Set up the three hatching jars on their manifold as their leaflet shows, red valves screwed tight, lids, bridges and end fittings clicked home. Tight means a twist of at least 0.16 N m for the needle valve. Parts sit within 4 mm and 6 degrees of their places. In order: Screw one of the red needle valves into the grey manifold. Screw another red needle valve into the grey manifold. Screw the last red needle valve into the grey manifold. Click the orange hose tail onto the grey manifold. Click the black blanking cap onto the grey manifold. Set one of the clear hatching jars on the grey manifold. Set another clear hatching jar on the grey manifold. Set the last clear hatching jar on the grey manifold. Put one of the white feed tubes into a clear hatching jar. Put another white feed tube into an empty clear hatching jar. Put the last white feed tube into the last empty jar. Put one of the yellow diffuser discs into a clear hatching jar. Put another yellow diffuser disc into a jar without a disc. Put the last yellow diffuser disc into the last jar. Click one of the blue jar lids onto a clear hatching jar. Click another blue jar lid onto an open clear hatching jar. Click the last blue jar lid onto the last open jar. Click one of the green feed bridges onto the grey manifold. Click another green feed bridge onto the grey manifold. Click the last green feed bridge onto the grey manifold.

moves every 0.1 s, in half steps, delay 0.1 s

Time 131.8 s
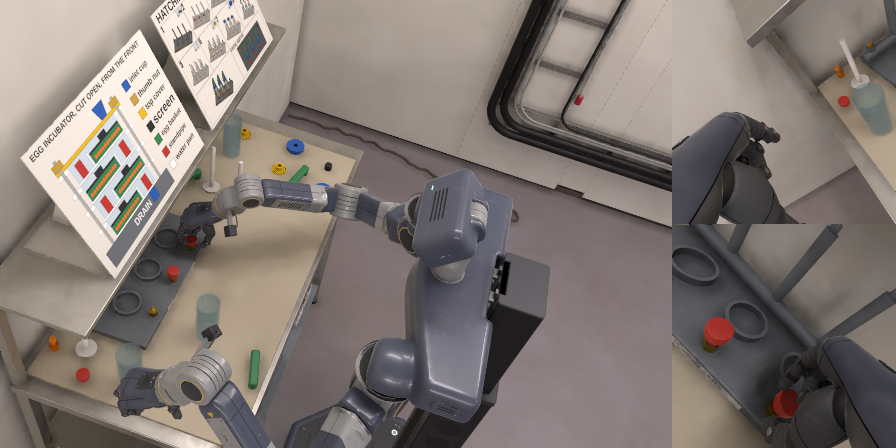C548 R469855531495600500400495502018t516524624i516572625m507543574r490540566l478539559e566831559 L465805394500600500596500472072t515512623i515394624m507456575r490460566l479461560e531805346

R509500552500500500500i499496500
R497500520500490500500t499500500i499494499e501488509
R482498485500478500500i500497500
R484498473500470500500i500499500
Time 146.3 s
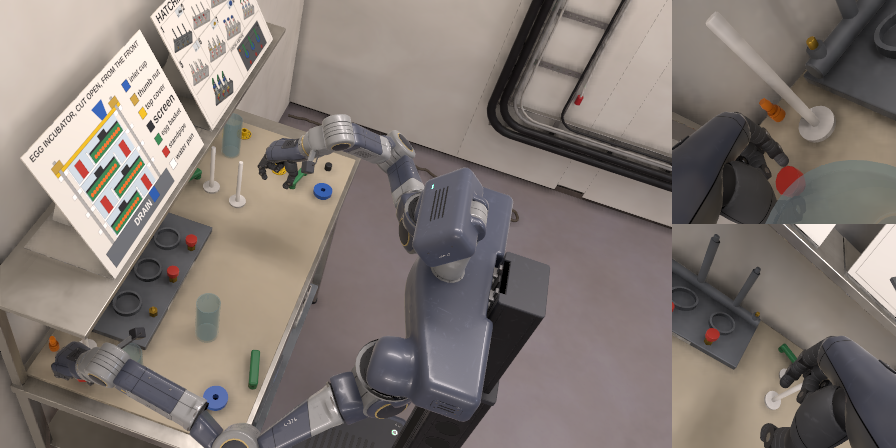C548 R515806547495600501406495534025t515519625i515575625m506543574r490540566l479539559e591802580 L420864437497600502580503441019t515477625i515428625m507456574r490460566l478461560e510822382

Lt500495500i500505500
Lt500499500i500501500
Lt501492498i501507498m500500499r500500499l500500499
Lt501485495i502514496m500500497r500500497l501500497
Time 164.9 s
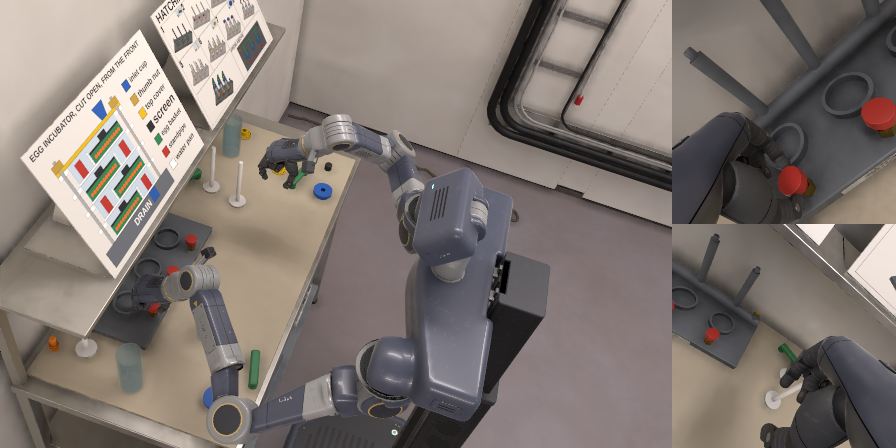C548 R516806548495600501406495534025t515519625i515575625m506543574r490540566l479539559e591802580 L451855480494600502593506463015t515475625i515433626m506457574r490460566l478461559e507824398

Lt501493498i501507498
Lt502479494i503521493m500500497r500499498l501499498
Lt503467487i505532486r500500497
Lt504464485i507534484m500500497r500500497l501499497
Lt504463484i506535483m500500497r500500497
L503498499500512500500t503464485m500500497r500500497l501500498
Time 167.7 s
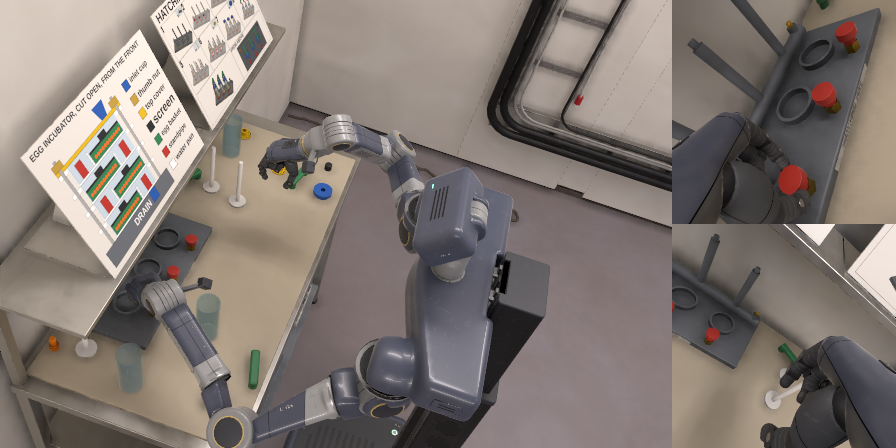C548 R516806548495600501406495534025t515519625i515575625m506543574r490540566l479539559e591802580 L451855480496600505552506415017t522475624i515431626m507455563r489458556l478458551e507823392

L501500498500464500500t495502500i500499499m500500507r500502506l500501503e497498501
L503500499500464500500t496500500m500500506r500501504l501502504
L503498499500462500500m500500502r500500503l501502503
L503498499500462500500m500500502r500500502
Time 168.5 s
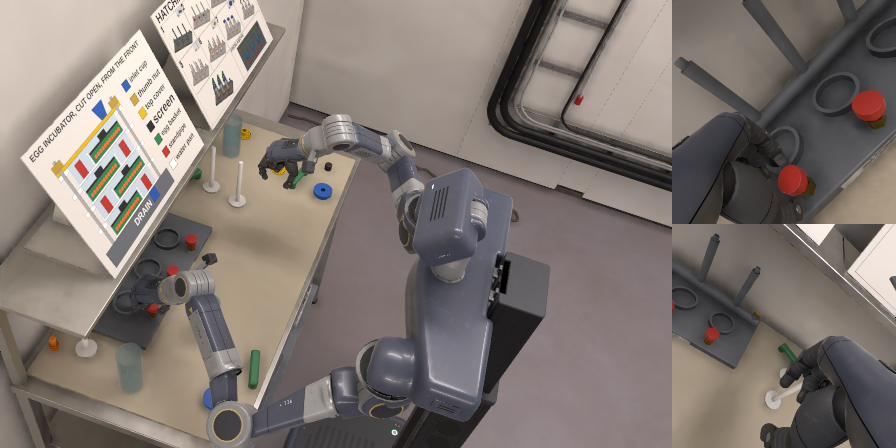C548 R516806548495600501406495534025t515519625i515575625m506543574r490540566l479539559e591802580 L451855480494600502589506455020t515477624i515429625m507457572r490460564l478461558e507824396

L501498498l501500501
hold
hold
Lt500495500i501504500
hold
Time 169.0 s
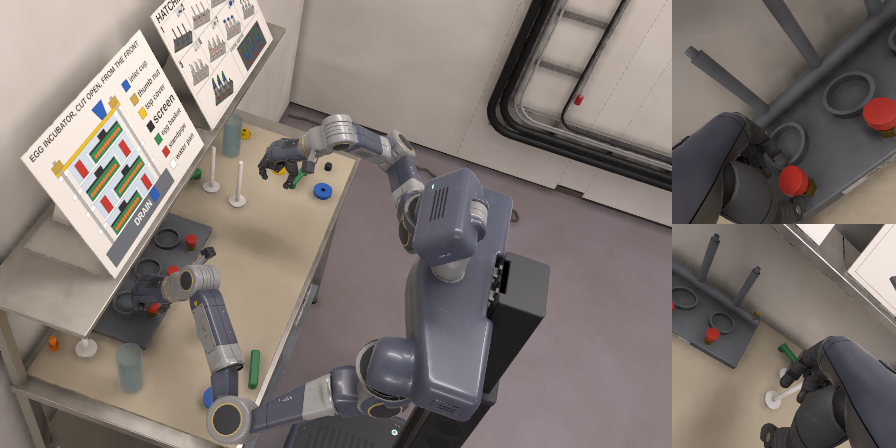C548 R516806548495600501406495534025t515519625i515575625m506543574r490540566l479539559e591802580 L451855480494600501593506464020t515477624i515429625m507457574r490460566l479461559e506824398

Li500504500
Lt500501500i500503500
Li500503501
Lt500498499i500499500
Lt501484496i502512496m500500499r500499499l500499499
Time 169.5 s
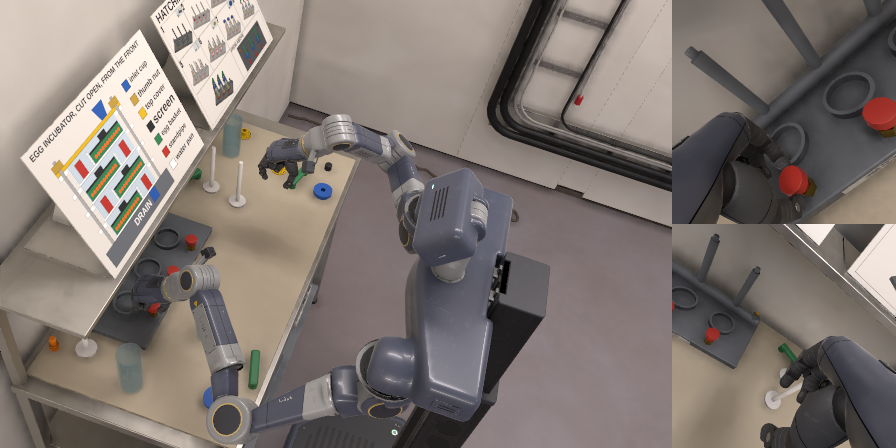C548 R516806548495600501406495534025t515519625i515575625m506543574r490540566l479539559e591802580 L451855480494600501593506464016t515476625i515433626m507457574r490460566l479461559e506824398

Lt503471491i504525490m500500497r500500497l500500498
Lt504464485i505532485l501500497
Lm500500497r500500497l501500497
Lt504465485i505532485m500500497r500500497
Lm500500497r500500497l500500498
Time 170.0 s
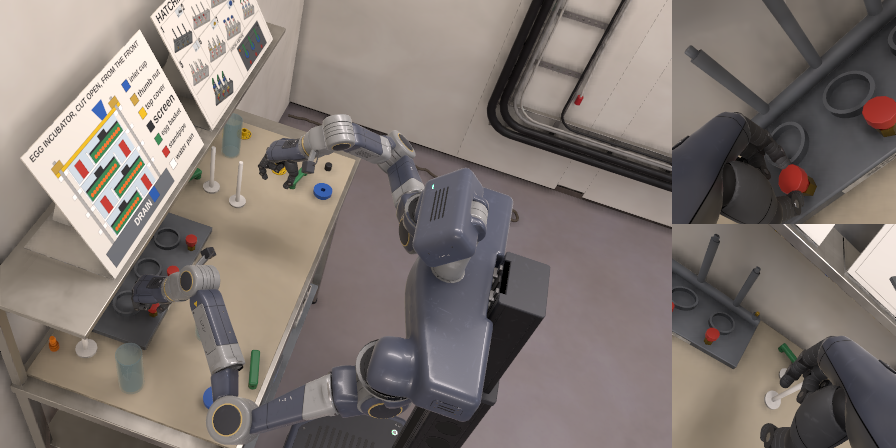C548 R516806548495600501406495534025t515519625i515575625m506543574r490540566l479539559e591802580 L451855480494600501593506464012t516472624i517435625m507457571r490460562l479461556e506824398

Lm500500497r500500497l500500498
Li506532486m500500497l500499498
Lm500500497r500499497l500499498
hold
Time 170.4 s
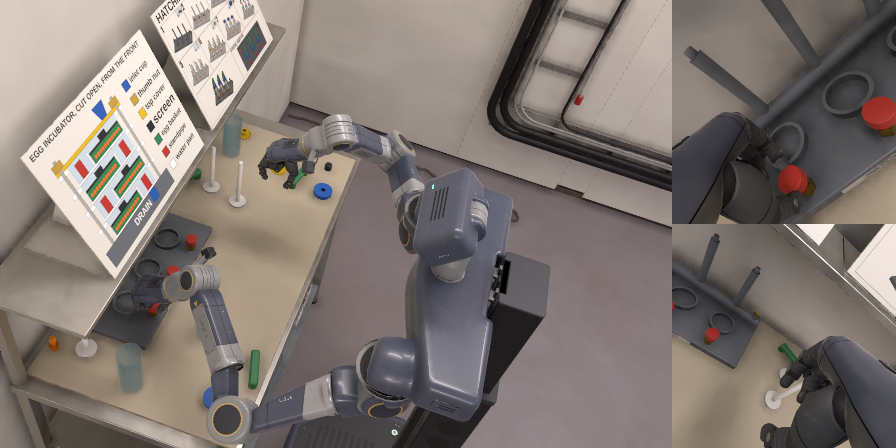C548 R516806548495600501406495534025t515519625i515575625m506543574r490540566l479539559e591802580 L451855480494600501593506464012t515472624i515435625m507457567r490460559l479460553e506824398

L501498498502506501500m500500497l500499498e498494493
L501500498500518500500
L501500498499526502500m500499498r500499499l500499499
L501498498500530500500
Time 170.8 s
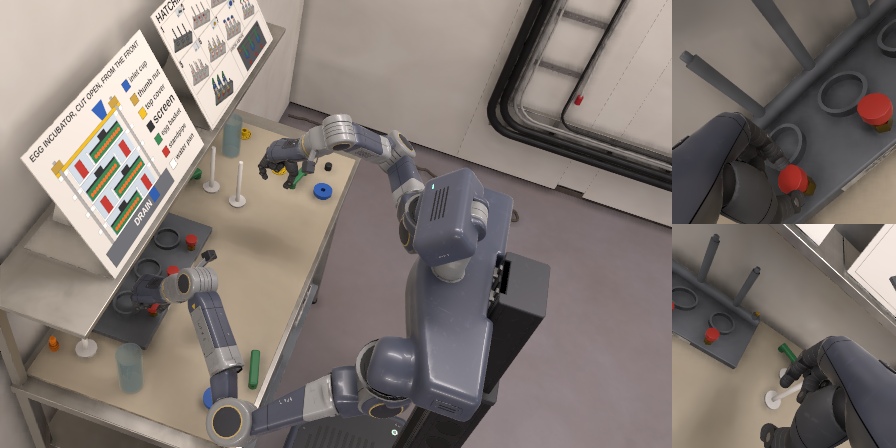C548 R516806548495600501406495534025t515519625i515575625m506543574r490540566l479539559e591802580 L451855480494600502590506456012t517472624i515435625m507457563r490459557l478459551e506823396

L502498501502530501500
L502500501502530501500t500466485m500499500r499498499
L504498501500530500500
L503498503500532500500
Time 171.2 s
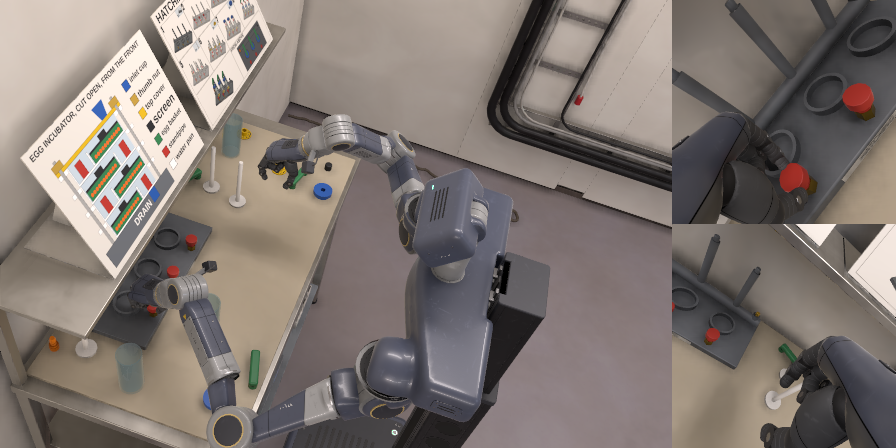C548 R515806547495600501406495534025t515519625i515575625m506543574r490540566l479539559e591802580 L451855480494600503578506438012t521471624i515435625m507455563r490458556l478459551e507824393

L503498503502532501500t496467486i506533485l500499500
L505498504502532501500e498492493
L505498504500532500500t492467486
L507498505500532500500
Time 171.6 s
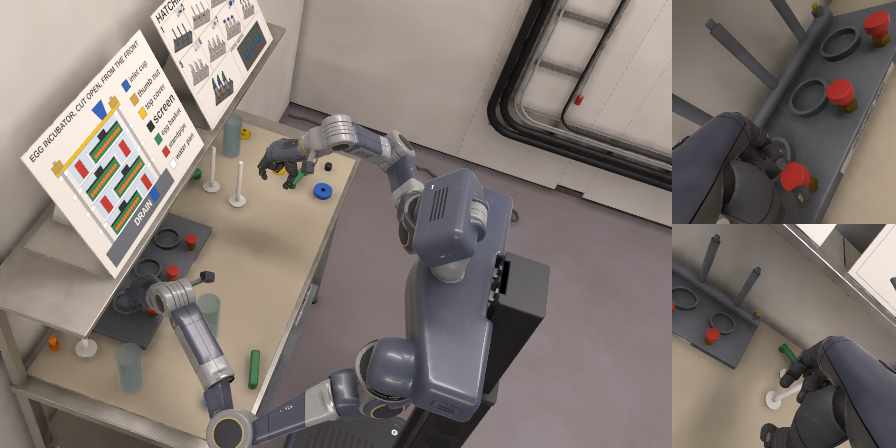C548 R515806547495600501406495534025t515519625i515575625m506543574r490540566l479539559e591802580 L451855480495600504562506422011t523471624i515435625m507455563r490457556l478458551e507823391

L507498505502524501500
L509498505503514499500t490468486
L509498505
Lt488468486
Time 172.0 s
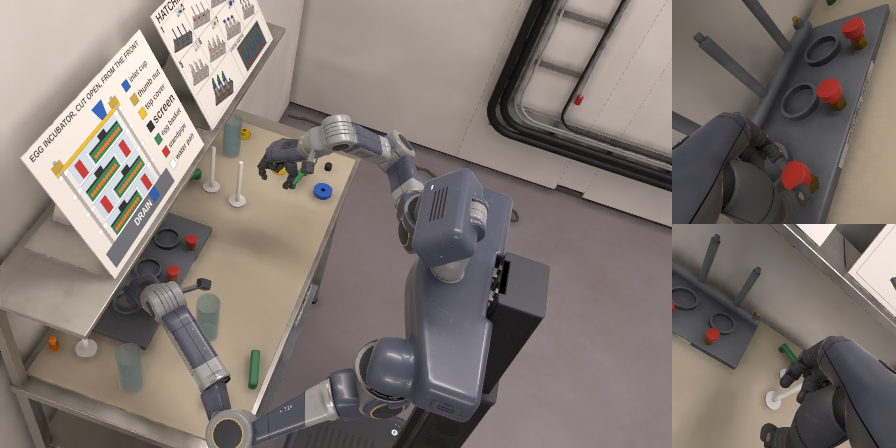C548 R515806547495600501406495534025t515519625i515575625m506543574r490540566l479539559e591802580 L450855479496600505552507415011t525470624i515435625m507455563r490457556l478458551e507822391

hold
L502498501500500500500t487468486i506533484
hold
L504498501t486468486
Li506534484
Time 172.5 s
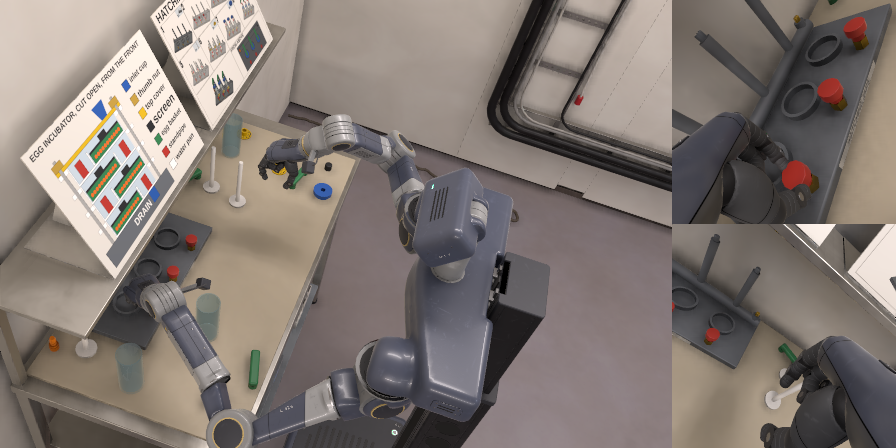C548 R516806547495600501406495534025t515519625i515575625m506543574r490540566l479539559e591802580 L450855479496600505553507416010t521470624i515435625m507455563r490457556l478458551e507822391

Lt510475489
Lt509493498i504527486
Li504526487
Lt508493497
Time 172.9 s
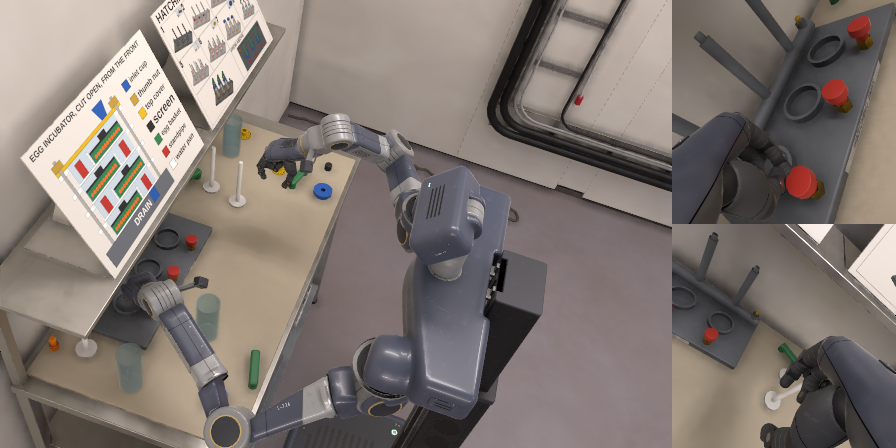C548 R515807548496600501406495534025t515519625i515575625m506543574r490540566l479539559e591802580 L448855481495600505553507415000t510444614i518444623m507455563r490457556l478458551e507822391

L516498497t507499499i503520490m500501501r500500501l501501501
L517498500498504499500t505515505i501504498m499501505r500501502l501502503
L517498500t503531508i500487502m499501506r500502505l501502505
L518498498499504497500t502533508i499483503m500501509r500502508l501502507
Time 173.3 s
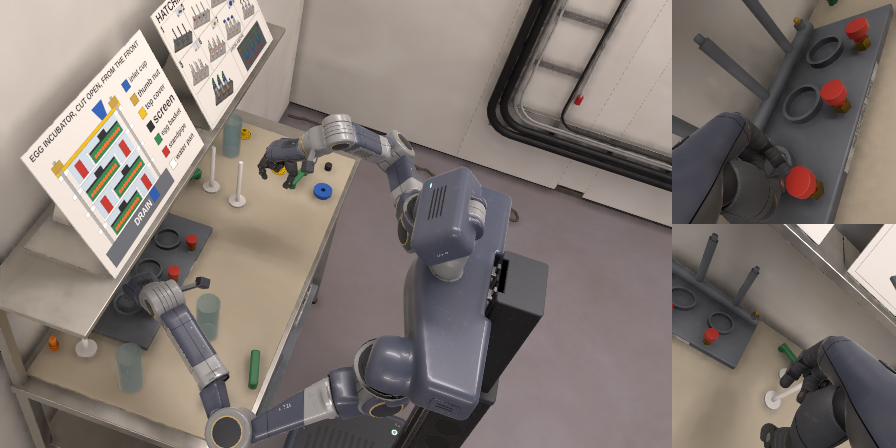C548 R515807548495600501406495534025t515519625i515575625m506543574r490540566l479539559e591802580 L449855480495600505552507415000t510447615i516443624m507455564r490457557l478459552e507822391

L516502497t505536508i499482502
Lt510530506i499492501m500500505r500501505
Lt508516503i500499500r500500502
Lt502499501l500500501
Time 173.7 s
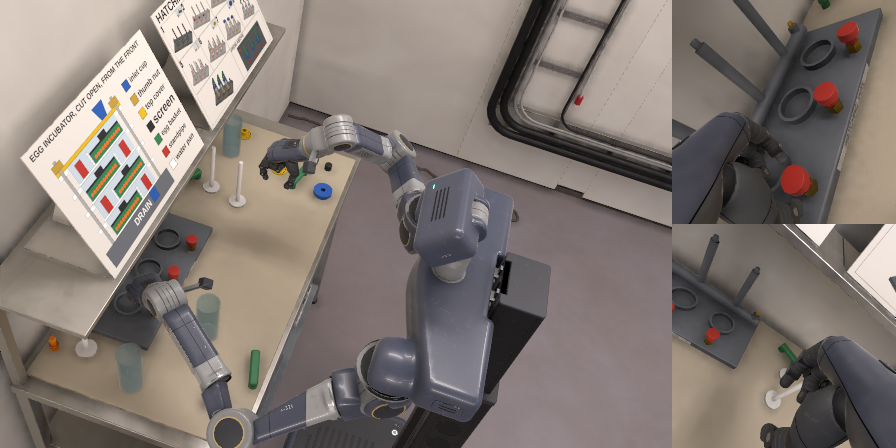C548 R516806547495600501406495534025t515519625i515575625m506543574r490540566l479539559e591802580 L452855480496600505551506414028t514483624i516424626m507456573r490460565l479461559e507822391

Lt499492500
Lt498491500i499502499
L494492492502494501500
L481486483504488499500
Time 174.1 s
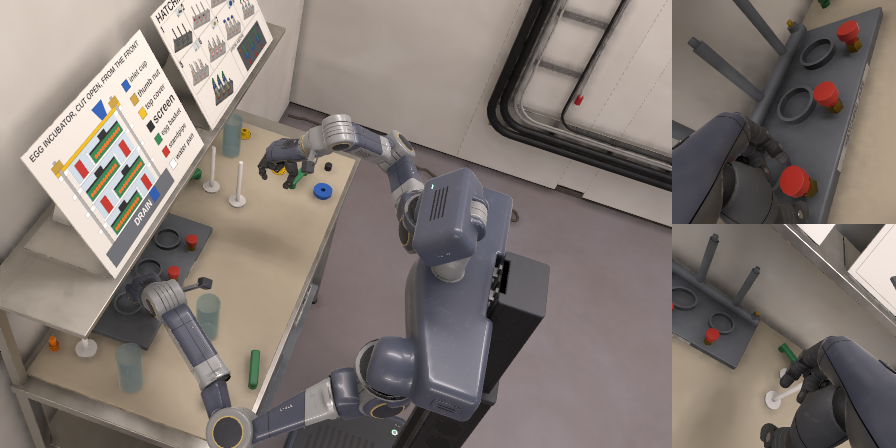C548 R515807548495600501406495534025t515519625i515575625m506543574r490540566l479539559e591802580 L451855480496600505551506414026t516482625i516426626m506456574r490459566l479461560e507822391

L472480471507480498500
L470476464510472497500
L476474460510468495500
L484476460510466495500
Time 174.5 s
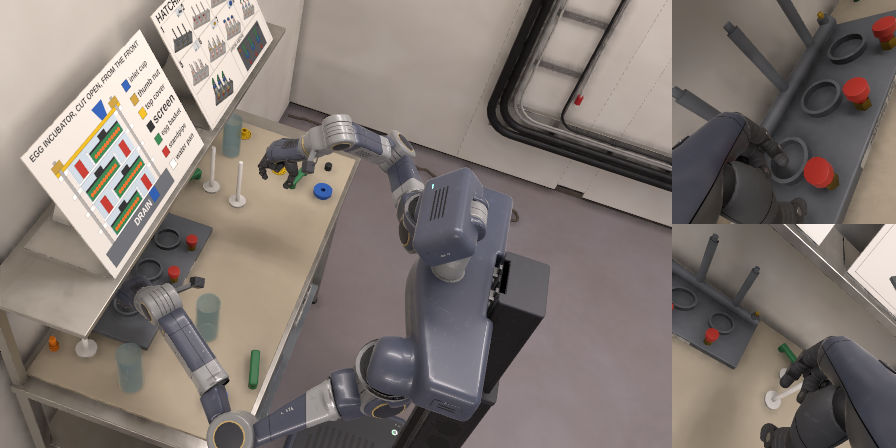C548 R516807548495600501406495534025t515519625i515575625m506543574r490540566l479539559e591802580 L446851475496600509563509423023t515479625i515427625m506456574r490459566l479461560e507822388

L489476460512464496500e509502474
L490478462512466496500
L492478463510466495500
L492478463510464495500
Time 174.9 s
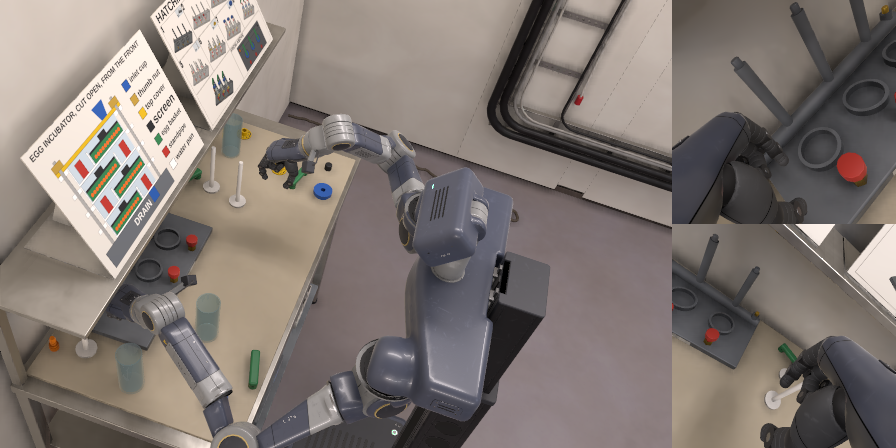C548 R516806548495600501406495534025t515519625i515575625m506543574r490540566l479539559e591802580 L442846467496598517581513442023t515479625i515427625m506456574r490459566l479461560e510823383

L491480465512464496500
L491482465512466496500
L489480466512466496500
L486482467510466495500e500496494
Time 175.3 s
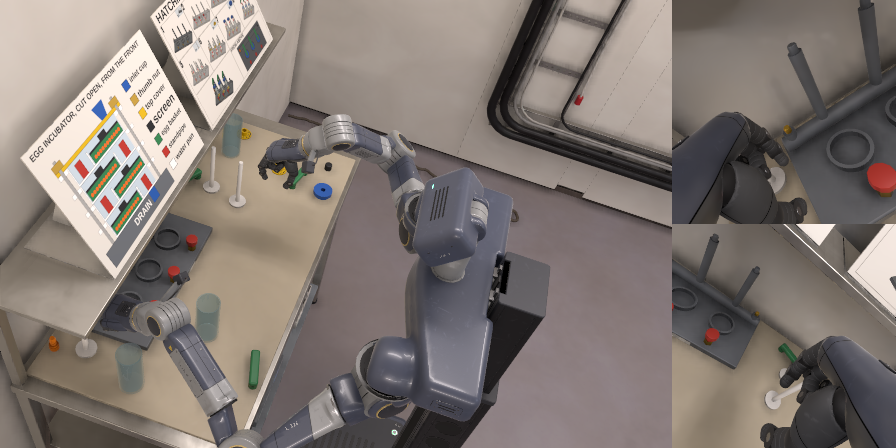C548 R516806548495600501406495534025t515519625i515575625m506543574r490540566l479539559e591802580 L440842460494597524593514467023t515479625i515427625m506456574r490459566l479461560e512825380

L481488470511466493500e499496497
L475490468513466494500e499500502
L466498469512470496500e498502506
L457508472511474498500e497502508
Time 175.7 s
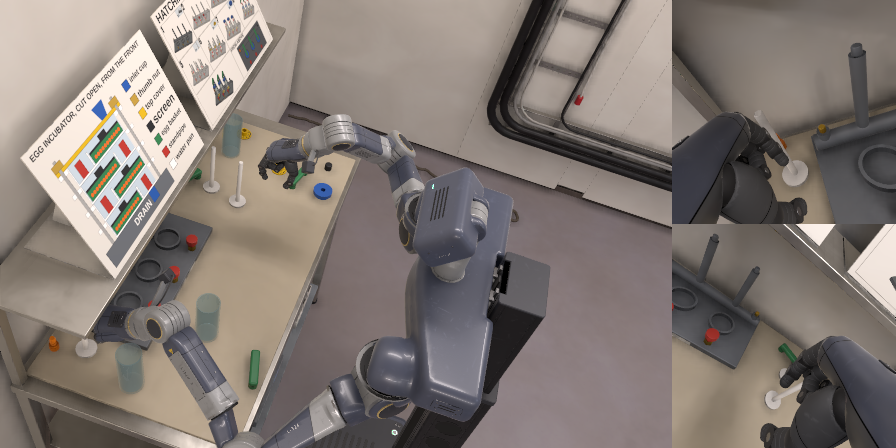C548 R516806548495600501406495534025t515519625i515575625m506543574r490540566l479539559e591802580 L436839453491594532599511493023t515479625i515427625m506456574r490459566l479461560e512825379

L443522475511474498500
L427536478513474498500
L421546484515476499500
L420550493513478498500
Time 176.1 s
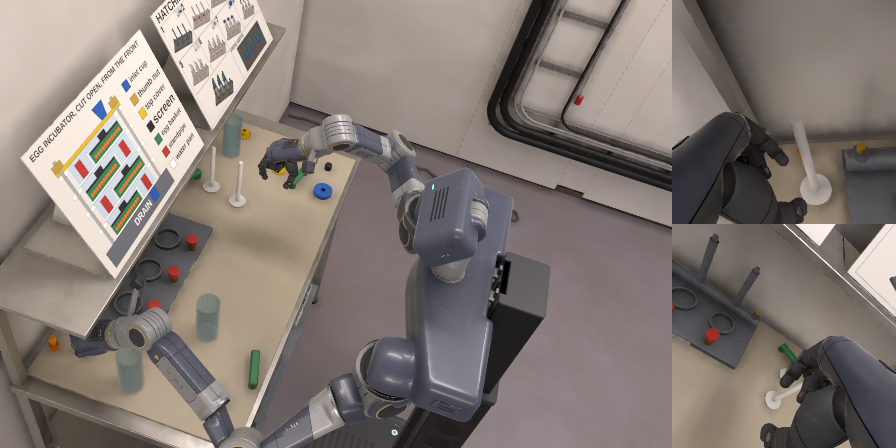C548 R516806548495600501406495534025t515519625i515575625m506543574r490540566l479539559e591802580 L423843448486592538599509514023t515479625i515427625m506456574r490459566l479461560e511826382

L428546506511480500500
L439540521511484500500
L456530529508486501500
L471520528506488500500
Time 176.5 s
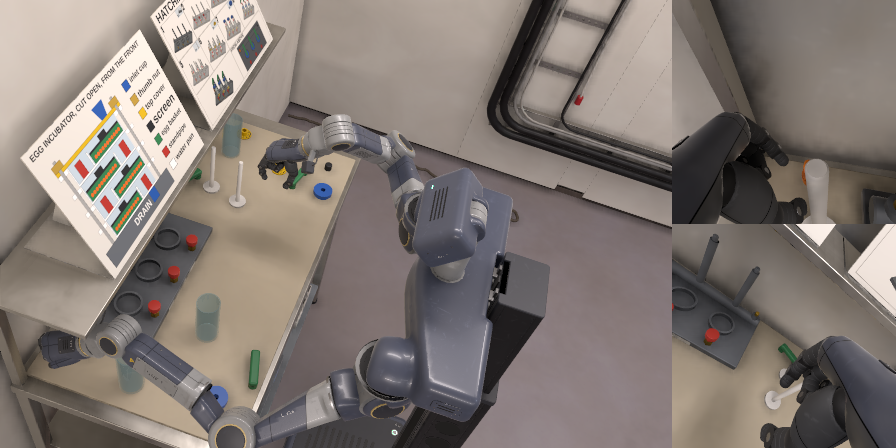C548 R515806547495600501406495534025t515519625i515575625m506543574r490540566l479539559e591802580 L406854449482588544596505529023t515479625i515427625m506456574r490459566l479461560e507824393

L487510519
L497502508
hold
hold
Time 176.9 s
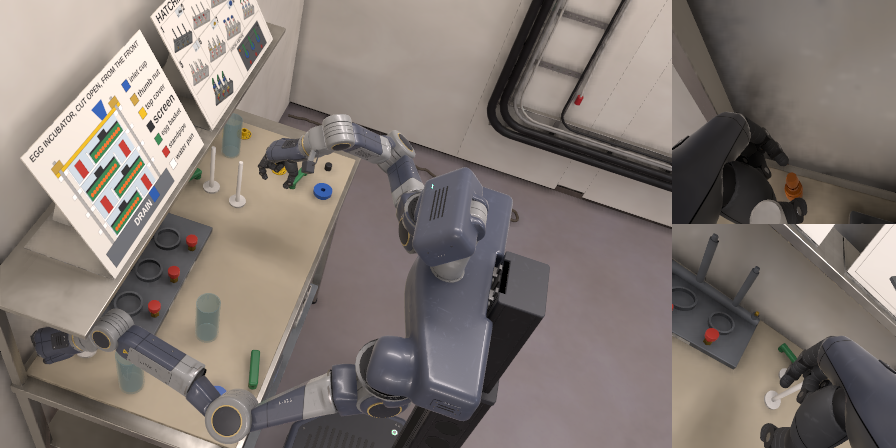C548 R516807548495600501406495534025t515519625i515575625m506543574r490540566l479539559e591802580 L402857454480587546594503534023t515479625i515427625m506456574r490459566l479461560e505822399

L498510495500498500500t500495500i500505500e497494503
L494524494502496501500e498498506
L495528496t500498500i500502500
L499530502t500490498i501510498m500500499r500500499l500500499
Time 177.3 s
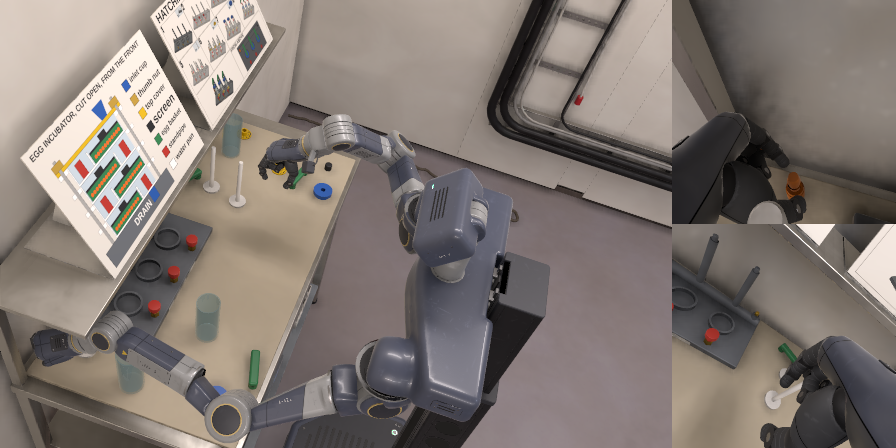C548 R516807548495600501406495534025t515519625i515575625m506543574r490540566l479539559e591802580 L401859453479587546593504535018t515476625i515431626m506456574r490459566l479461560e505822399

L501526504t500498500i500501500m500501500r500501500l501500500
L501518504
L500508500m500500501r500500501
L503502499t500502500
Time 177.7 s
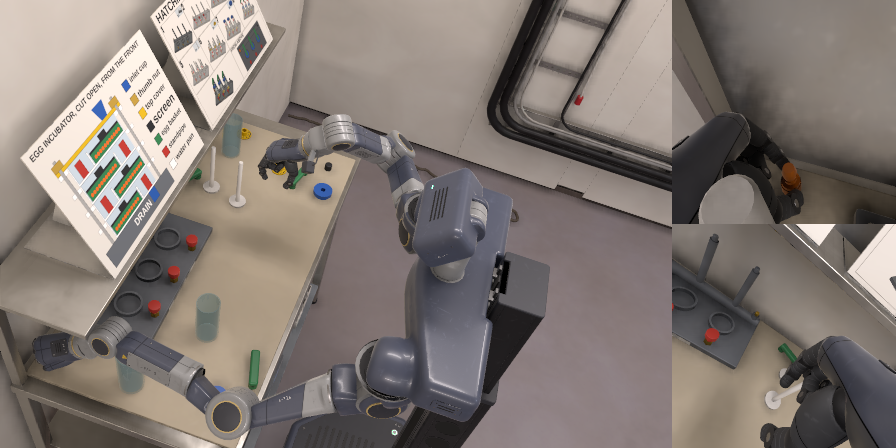C548 R516806548495600501406495534025t515519625i515575625m506543574r490540566l479539559e591802580 L400865454479586546593503536012t515472624i515434625m506457574r490460566l479461560e506823402

hold
hold
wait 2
Lt500494500i500505500
hold
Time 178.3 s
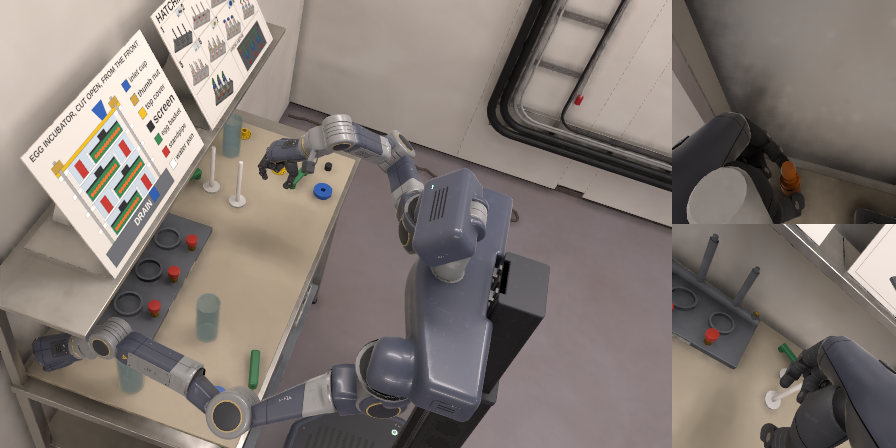C548 R516806548495600501406495534025t515519625i515575625m506543574r490540566l479539559e591802580 L400866454479586546593504536015t515474624i515433625m506456575r490460566l479461560e506824402

Li500506500
Lt500495500i501506500
Lt500495499i501505499m500500499r500500499
Lt501488496i502512496m500500497r500500497l500500498
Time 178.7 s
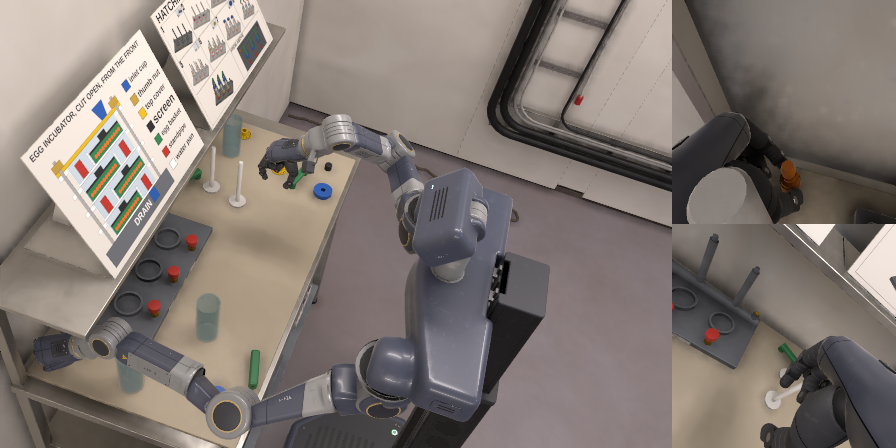C548 R516806548495600501406495534025t515519625i515575625m506543574r490540566l479539559e591802580 L400866454479586546593504536008t515469625i515437626m506456575r490460566l479461560e506824402

Lt502481493i503519492l500500497
Lt502480492i503519492m500500497r500500497
Lt502479493i503520493m500500497r500500497l501500497
Li503519493m500500497r500500497
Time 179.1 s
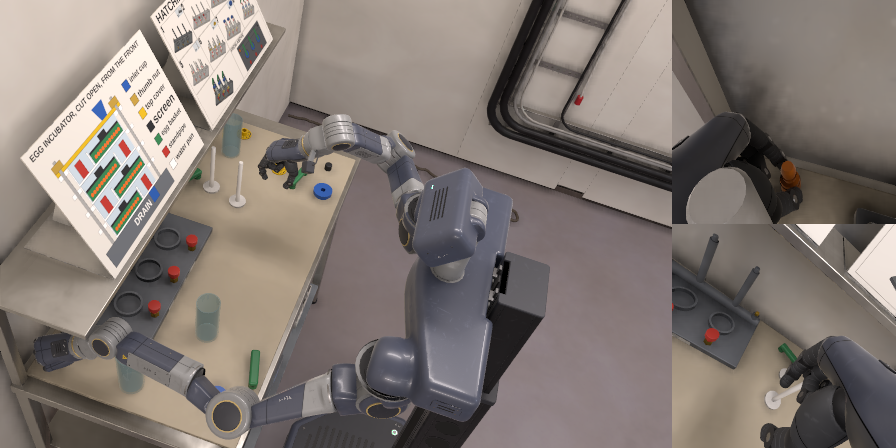C548 R516806548495600501406495534025t515519625i515575625m506543574r490540566l479539559e591802580 L400866454479586546593504536006t515468624i516439625m506456572r490460563l479461557e506824402

Lm500500497r500500497l501499498
Lm500500497r500500497l500500498
hold
Lm500500498l501502500
hold
Lr500499499
hold
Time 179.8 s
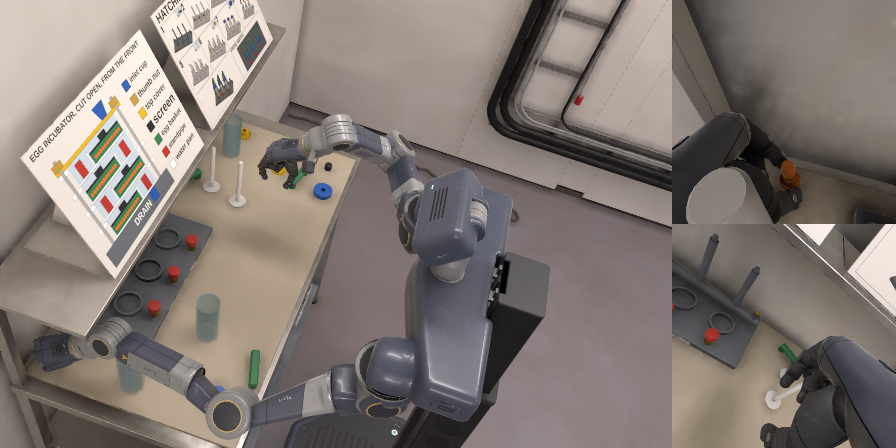C548 R516806548495600501406495534025t515519625i515575625m506543574r490540566l479539559e591802580 L400866454479586546593504536006t515468624i516438625m507456566r490459558l480462554e506824402

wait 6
L503478499
L503460497
L505452487496500505500
L509452476492502510500
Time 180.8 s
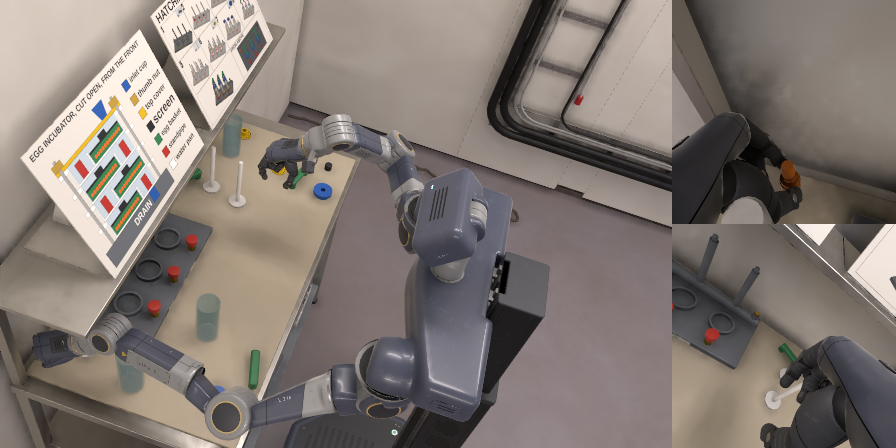C548 R516806548495600501406495534025t515519625i515575625m506543574r490540566l479539559e591802580 L400860454479586546593504536006t515468624i516438625m507456566r490459558l480462554e505823401

L511446474487502512500
L509438480483500517500
L505428487483498524500e497486480
L501426492482494526500e496482486
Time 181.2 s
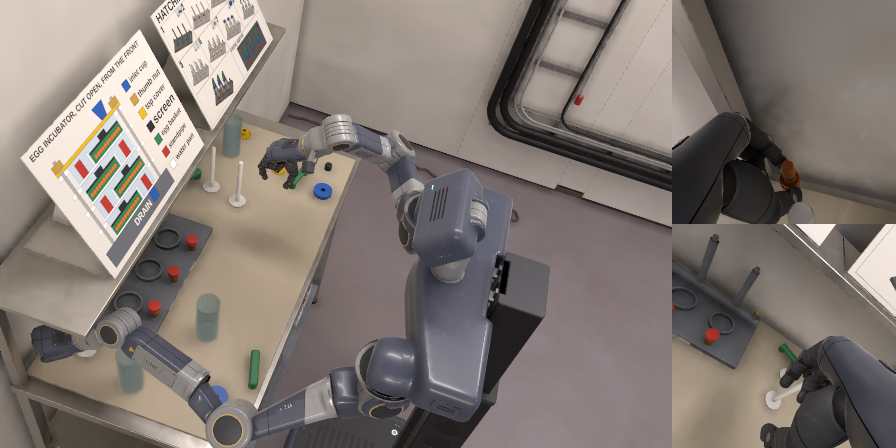C548 R516806547495600501406495534025t515519625i515575625m506543574r490540566l479539559e591802580 L401848449469588536592519534006t515468624i516438625m507456566r490459558l480462554e506823395

L499432496484486526500e494484500
L501440498487482525500
L501452504489480524500
L499462508492478523500
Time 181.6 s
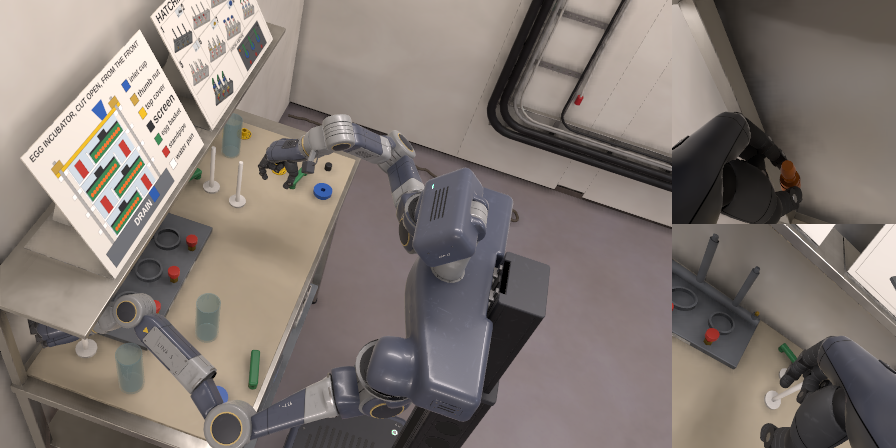C548 R516806548495600501406495534025t515519625i515575625m506543574r490540566l479539559e591802580 L400834447449583522582540540006t515468624i516438625m507456566r490459558l480462554e505820393

L501472520496478518500
L506480532497480514500
L513486552499480510500
L520492569499480508500
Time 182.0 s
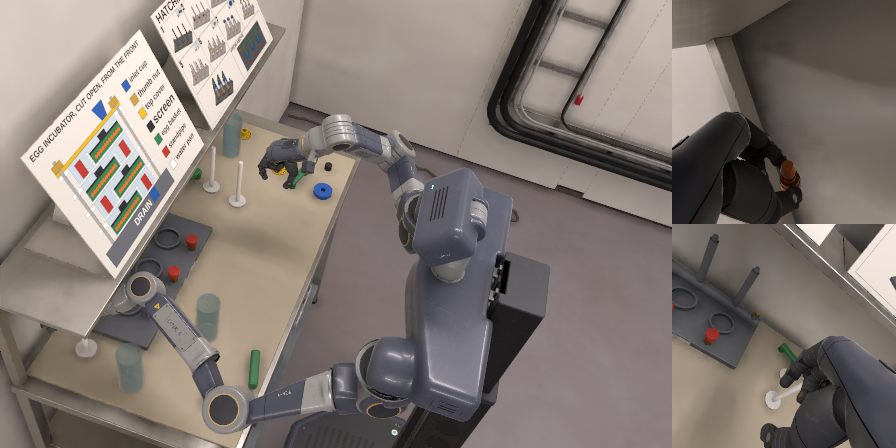C548 R516806548495600501406495534025t515519625i515575625m506543574r490540566l479539559e591802580 L400828452437577510570551551006t515468624i516438625m507456566r490459558l480462554e504818401

L526500577503482503500
L528510576507482498500
L532518565511486493500e507480577
L537526551515488488500
